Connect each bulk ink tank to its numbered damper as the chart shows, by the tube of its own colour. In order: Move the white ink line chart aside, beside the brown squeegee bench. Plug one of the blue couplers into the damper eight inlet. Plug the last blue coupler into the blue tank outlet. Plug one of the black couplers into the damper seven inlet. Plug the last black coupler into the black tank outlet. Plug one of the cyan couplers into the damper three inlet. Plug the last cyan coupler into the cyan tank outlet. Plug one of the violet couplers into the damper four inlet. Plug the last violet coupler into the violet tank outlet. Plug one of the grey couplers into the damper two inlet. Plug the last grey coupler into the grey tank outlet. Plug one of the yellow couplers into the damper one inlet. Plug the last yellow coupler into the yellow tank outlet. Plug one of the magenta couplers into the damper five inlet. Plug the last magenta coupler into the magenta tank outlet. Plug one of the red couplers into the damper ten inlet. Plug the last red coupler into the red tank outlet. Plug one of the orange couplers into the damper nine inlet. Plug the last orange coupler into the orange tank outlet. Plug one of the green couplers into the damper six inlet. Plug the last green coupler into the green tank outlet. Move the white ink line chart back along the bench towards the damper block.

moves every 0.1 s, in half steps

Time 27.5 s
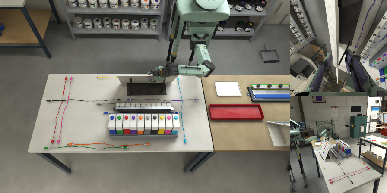C560 R516799466449578536501543410034e617796481

R500500500500500500461
hold
hold
hold
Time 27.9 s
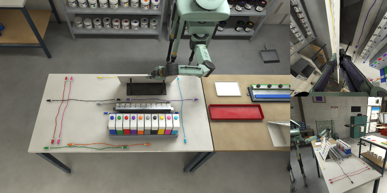C560 R516799467450578537501543410004e617796481

hold
hold
hold
hold
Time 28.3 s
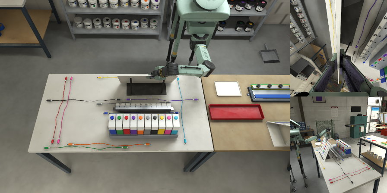C560 R516799467450578537501543410004e617796481

hold
hold
hold
hold
R501488496
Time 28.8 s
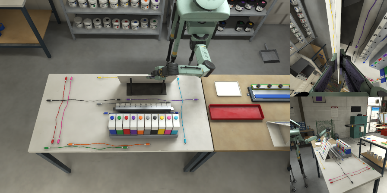C560 R516799466450578537501543410003e617796481

R503472495498498499500
R514446498500492500500
R532424503502484501500e522458513
R560418505504478505500e561468514
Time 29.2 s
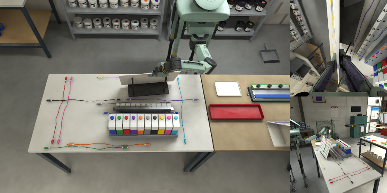C560 R521790466448580530509539409003e618790483

R583434504507472505500e587484512
R602458501505468503500e611492516
R610476504506468502500e619498525
R615484507506468502500e622508532
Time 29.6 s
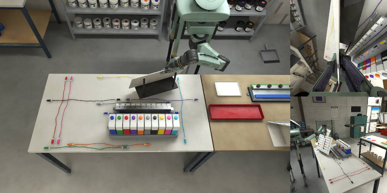C560 R542784466441579515532540414003e642787487

R614486509506468502500e615510539
R614488509506468502500e610512548
R611488509507466505500e606514555
R608488512505466506500e600516560
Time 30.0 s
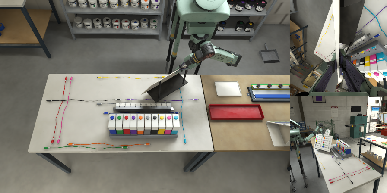C560 R565784468439580499553540426003e666788498

R610488514504466505500e595518566
R610488514504468505500e586518570
R610490514504466505500e579518575
R607488514504466505500e573518578
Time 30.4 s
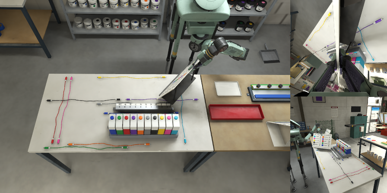C560 R588784471442580484571540442003e684790513

R608488512503466507500e567522579
R605488507501466506500e558522577
R598490500501466506500e547520572
R591490488501466506500e537518562
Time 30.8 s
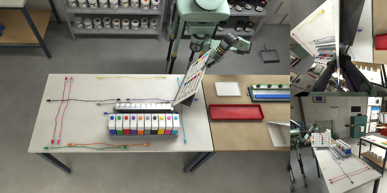C560 R610783472449580469584540463003e696792530

R585490476501464508500e528514554
R572490463500464507500e519506540
R556490451498466506500e509496526
R538490441498468506500e499486509
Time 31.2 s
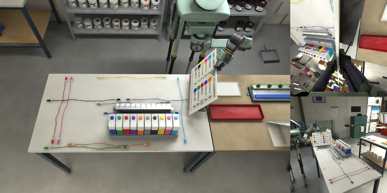C560 R624783463459580456591540486003e700792539

R526490435500470507500e492482497
R514488427500478507500e485482480
R505488423498486506500e481488465
R501488418e479498453
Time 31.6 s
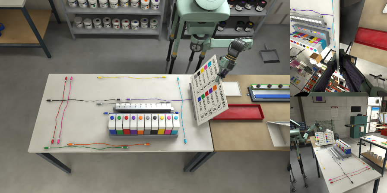C560 R627783446466580451592540501003e696786535

R500488412e473498447
R499490414e471500448
R499488414e467500445
R498488413e465502446
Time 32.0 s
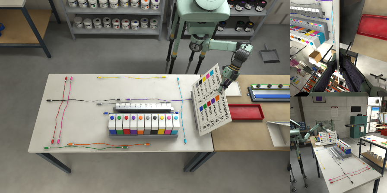C560 R628783427466580451592540501003e688785522

R498488413e461500448
R498490413e456502447
R498490416e453502448
R497496417e451504451
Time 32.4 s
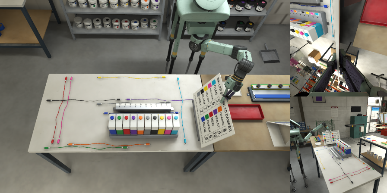C560 R628784407465580451592540501003e678784510

R497504424e453512452
R496520439e470522467
R495532458e488524479
R498530479e503526492
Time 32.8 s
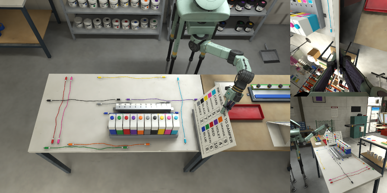C560 R628792394466579449592540501003e670787501

R497518498e508518499
R495502507e508508503
Re506506502
R498486503
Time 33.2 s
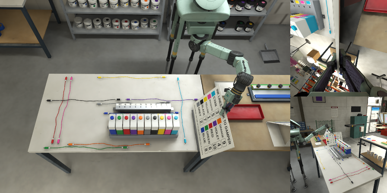C560 R627795394466580451592540501003e670789500

R499488504494500508500
R501490506496500509500
R501488506499500509500
hold
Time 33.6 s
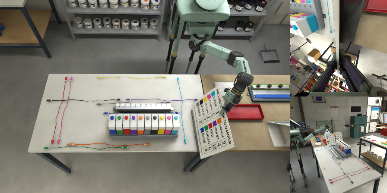C560 R627795394464579451591541501003e671790501

R499488502
R500494503494500508500
R502500504
R501504506
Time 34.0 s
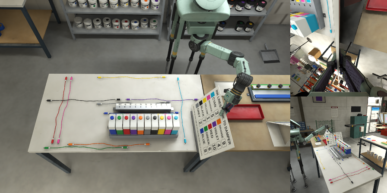C560 R627797393464578449591542500003e672791501

R501504506e506500502
R502502504e508502503
R502500504
R502498504
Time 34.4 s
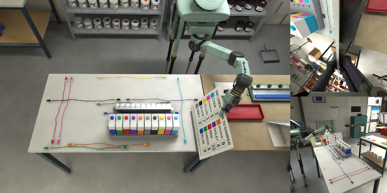C560 R628799394463578450590543500003e673792502

R498498503
hold
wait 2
R500490503498500506500
hold
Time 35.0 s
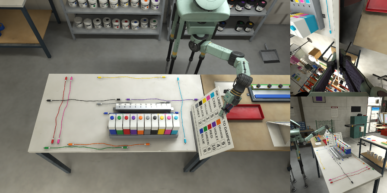C560 R628799394463578449590543500003e674792502

R500490503
hold
R499498502500500500518
hold
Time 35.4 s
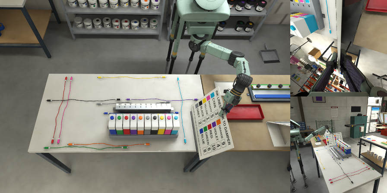C560 R628798394464578449591542500011e673792502

hold
hold
hold
hold
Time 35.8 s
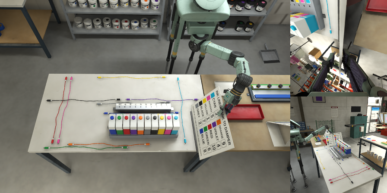C560 R627798394463578449590543500024e674792502

hold
hold
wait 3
R503494500
R506486499501500498500
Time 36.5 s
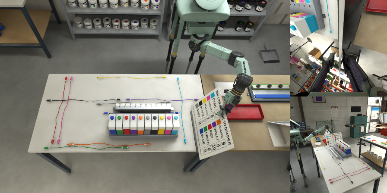C560 R628798394463578449590543500024e674792502

R513468499
R522452500
R528442502
R529440501
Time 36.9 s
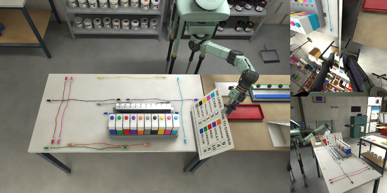C560 R633787394463578450590543500024e670787501

R522452500
R514468500
R507482500
R503494500
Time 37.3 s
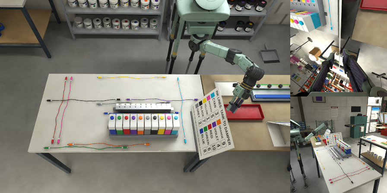C560 R636781394463578450590543500024e665783500

hold
hold
hold
R500500517504496501500e514492515
R500500542509492501500
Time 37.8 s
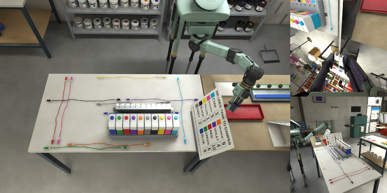C560 R635781397464579451590543503024e666782501

R502500574515486503500
R502502599521480505500e559510544
R500500615523476506500e559508551
R501500625525474506500e555496561
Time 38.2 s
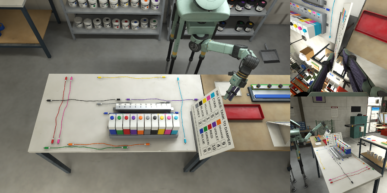C560 R635782419469585457587544524024e679783511

R500500629527474504500e548486568
R495502626525474503500e540484565
R482510619525474503500e530486558
R466520611525472503500e520484548
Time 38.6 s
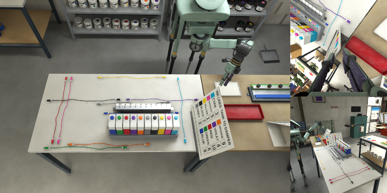C560 R633783445475591466578540548024e688780526

R444534590525472503500e505482531
R424548564526472501500e490482503
R406558537524470500500e476498461
R397564518523470499500e463502438
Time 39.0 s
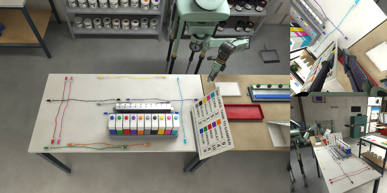C560 R616794457481595477565530570024e687778527

R395566507521470498500e452510422
R393566503521470498500e443508421
R390566501519470497500e434516417
R393564499518470495500e428510425
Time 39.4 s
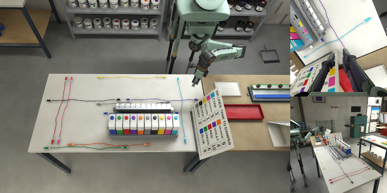C560 R592808458488599488547516587024e675780510

R397564497518470495500e421520425
R398564489518468495500e412524426
R407564469516468494500e407522435
R425556447515468493500e407516447
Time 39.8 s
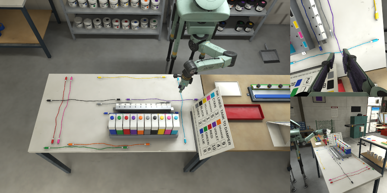C560 R571822453495600500526502597024e655784494

R449548420515468493500e407518455
R471542399513468492500
R488542394511470491500e410520469
R500542410509476491500e423520478
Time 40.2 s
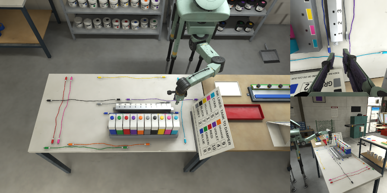C560 R565832433501599510503490599024e634788485

R503538436505484493500e447522485
R505532462502490497500e472518491
R505516482
hold
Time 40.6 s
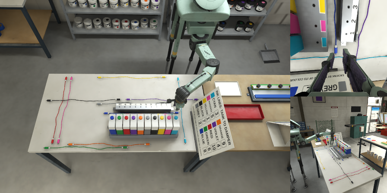C560 R566838426502599513497487599024e626792483

R501498498
hold
hold
R501526498
R502554497500502500500
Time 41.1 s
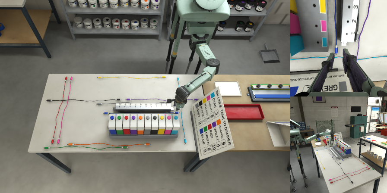C560 R566839426502599512497488599024e627793483

R502572494500504500500
R502572494
R501560498e511524495
R500544497e507514497
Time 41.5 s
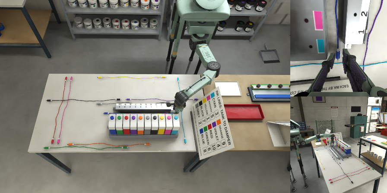C560 R567852426503599512498488599023e630799481

R495530497502502501500
hold
hold
hold
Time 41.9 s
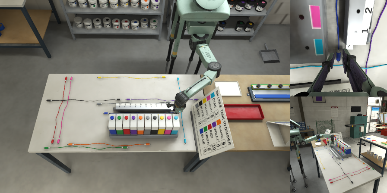C560 R567855426502599511499489599023e631800481

R493514495
R493518495
R500504497500500500500
R495502497503500500500
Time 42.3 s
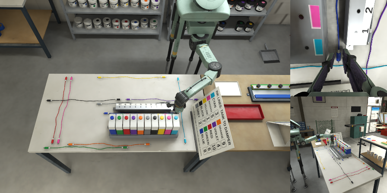C560 R567855426501599510498490599023e632800481

R495502497504502498500
hold
hold
R495502497
hold
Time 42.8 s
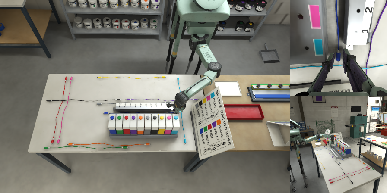C560 R567855426502599511499489599023e631800481

R487500494504502498500
R480500491
R478502490503502500500
hold
R481504489
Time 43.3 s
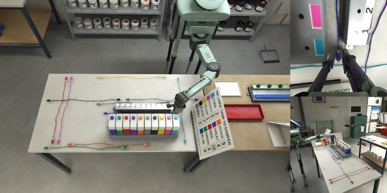C560 R567855426503599512498488599021e630800481

hold
hold
R478504490503504500478
hold
R479502495503506500500
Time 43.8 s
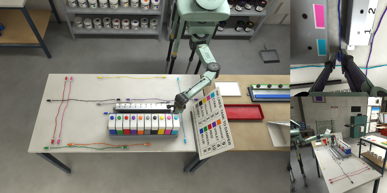C560 R567855424502599513497488599009e629801480

hold
hold
hold
hold
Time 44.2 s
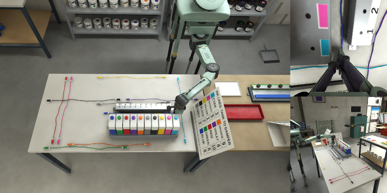C560 R567856424502599513497487599000e628801480

R478498507
hold
hold
hold
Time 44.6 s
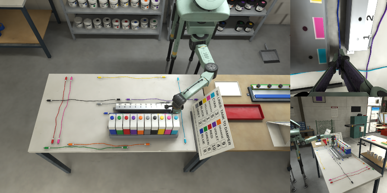C560 R564856425503599513500487599000e626801480

hold
hold
R501500498
R503498500
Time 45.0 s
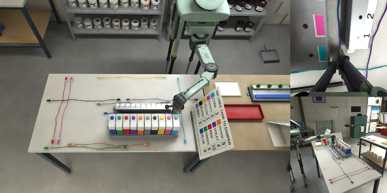C560 R564855424503599513500487599000e626801480

hold
hold
R502494501496500499524
R503486502488500499500
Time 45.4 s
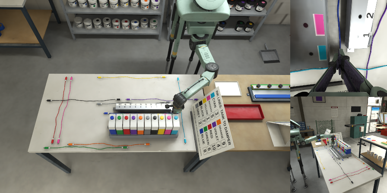C560 R565854425503599511500489599000e627801480

R504472505478500500500
R503460507470500501500
R498456506467500501500e541450521
R495460507468500500500e534456521
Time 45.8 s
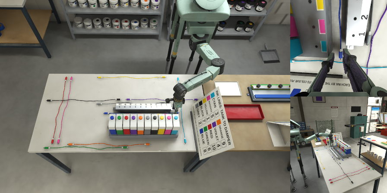C560 R565846426503599489500511599024e636792484

R497470505476500500500e524472514
R498480503486500500500e517494507
R497490500493500500500
R497498500497500500500
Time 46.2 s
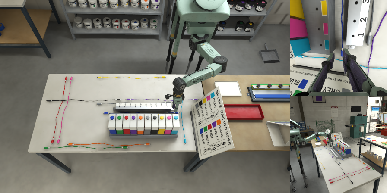C560 R564842427503598479500521598024e639789486

hold
hold
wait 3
R497500500
hold
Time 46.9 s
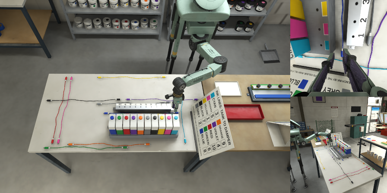C560 R564842427503598479500521598024e639789486

R500500500
hold
hold
R503518500
